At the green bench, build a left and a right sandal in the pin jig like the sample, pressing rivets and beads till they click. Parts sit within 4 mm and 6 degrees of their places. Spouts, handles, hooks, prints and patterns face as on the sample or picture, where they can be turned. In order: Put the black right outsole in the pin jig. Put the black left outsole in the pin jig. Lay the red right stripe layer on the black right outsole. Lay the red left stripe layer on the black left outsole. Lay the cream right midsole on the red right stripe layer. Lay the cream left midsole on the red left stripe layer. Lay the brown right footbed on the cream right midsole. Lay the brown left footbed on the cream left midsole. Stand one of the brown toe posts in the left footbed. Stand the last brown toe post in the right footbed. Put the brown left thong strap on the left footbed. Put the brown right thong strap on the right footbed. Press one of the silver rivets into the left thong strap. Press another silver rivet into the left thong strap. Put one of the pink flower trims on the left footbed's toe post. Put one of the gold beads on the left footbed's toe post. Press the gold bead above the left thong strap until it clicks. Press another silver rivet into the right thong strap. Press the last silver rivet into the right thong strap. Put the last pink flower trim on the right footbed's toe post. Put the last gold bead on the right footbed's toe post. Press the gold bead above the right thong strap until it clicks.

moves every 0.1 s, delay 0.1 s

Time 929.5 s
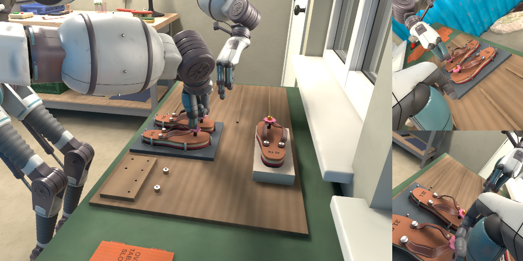C528 R500595441501600500525499597000t524549631i528564633m509554586e401522362 L523589499501600500534500594047t521488654i521396655m509446593e478507614

Rm500500496
R499518499t502515494m500500496
Rm500501497
Rm500501498
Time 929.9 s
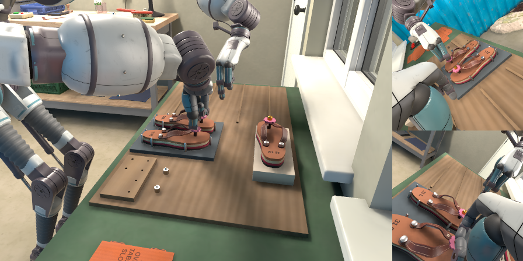C528 R501595441501600500525499597000t524549631i528564632m509554581e401523362 L523589499501600500534500594047t521488654i521396655m509446593e478507614

R499514499
R499506499m500501499
R499498499
R500491499t503515493
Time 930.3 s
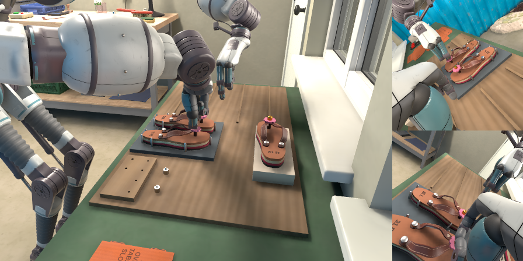C528 R500594441501600500525500597000t524550632i528563634m509556579e401522362 L524589499500600500534500594047t521488654i521396655m509446593e478507614

R500489499t503515492
Rt503515492i503488492
hold
R500500500
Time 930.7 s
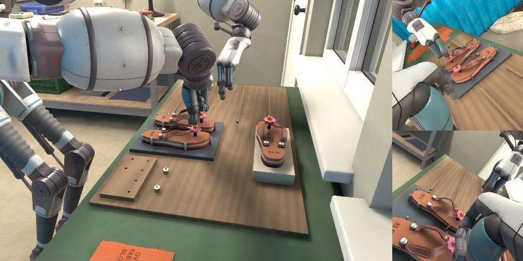C528 R500591441500600500525500597000t524550633i528563634m509556579e401521362 L524589499500600500534500594047t521488654i521396655m509446593e478507614

hold
Rt502510494i502492495m500501497
Rt502507495i502495496
R500500501500502500500t501500498i501502499m500499501
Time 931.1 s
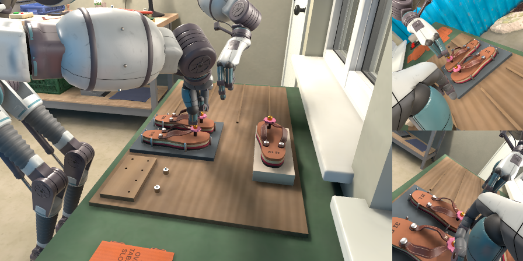C528 R500591441500600500525500597000t524550633i529563634m509557577e401521362 L524589499500600500534500594047t521488654i521396655m509446593e478507614

R500500501500505500500t500487500i498515501m500499507
R500500500500507500500t500479501i497519501m500498510
R500500500501508500500i497521502m500499513
R500500501501508500500i497512501
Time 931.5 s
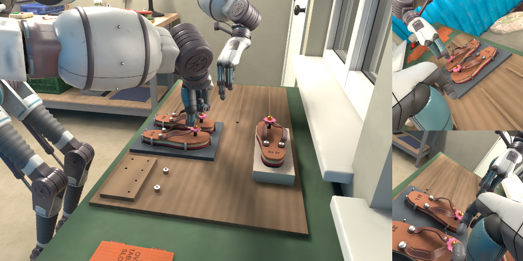C528 R500591441500600501533499594016t524532633i527583635m509554587e399521361 L524589499500600500534500594047t521488654i521396655m509446593e478507614

R500500501500508500500m500500506
R500500501500508500500i499500500
R500500501500508500500e496494497
R500500500500507500500t500501500
